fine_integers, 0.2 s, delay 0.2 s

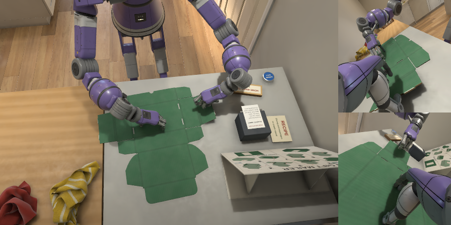R 497 -40 17, 1 1 -100, 11 99 1, 77, tips 15 -1 124, 20 93 126, 4 89 125, -12 93 122. L 455 224 37, 1 -11 -99, -3 99 -11, 33, tips 16 -13 108, 16 -78 108, 6 -44 75, -10 -40 66. Base. Camera 963 -50 1030, -45 9 -89, 21 98 -1
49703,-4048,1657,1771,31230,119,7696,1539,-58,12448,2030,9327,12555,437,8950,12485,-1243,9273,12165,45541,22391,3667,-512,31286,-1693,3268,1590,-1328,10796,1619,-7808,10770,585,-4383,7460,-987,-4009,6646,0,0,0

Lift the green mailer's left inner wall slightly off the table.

49600,-4324,-57,1805,31349,-13,6179,1530,2022,12451,2030,8229,12555,434,8623,12475,-1248,9277,12170,45646,19651,5627,-466,31341,-1831,2576,1601,-1932,10491,1622,-7813,10766,586,-4385,7471,-985,-4009,6656,-3,-12,1
